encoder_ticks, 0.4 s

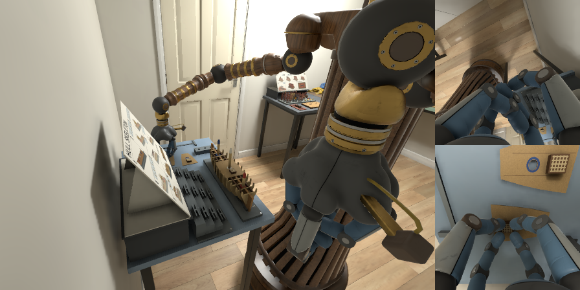R joints 65 76 -104 89 76 -76 -17, 673 -464 28, 0 0 -100, 71 71 0, 19, tips 0 -19 177, 19 0 177, 0 19 177, -21 0 177. L joints 73 93 -79 115 98 -99 -117, 581 411 357, -1 0 -100, 94 35 -1, 3, tips 0 16 165, -25 0 113, -1 -7 177, 15 0 151. Torso joints 382. Base. Camera 812 544 645, -36 -80 -49, -92 39 4
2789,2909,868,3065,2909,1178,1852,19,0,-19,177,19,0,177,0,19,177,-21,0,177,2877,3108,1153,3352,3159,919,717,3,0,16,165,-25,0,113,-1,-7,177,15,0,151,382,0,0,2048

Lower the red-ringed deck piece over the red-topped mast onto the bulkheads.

2790,2912,870,3068,2911,1174,1853,3,0,-10,173,3,0,168,0,4,169,-4,0,169,2877,3108,1153,3352,3159,919,717,5,0,18,169,-26,0,113,0,-8,177,18,0,149,382,0,0,2048
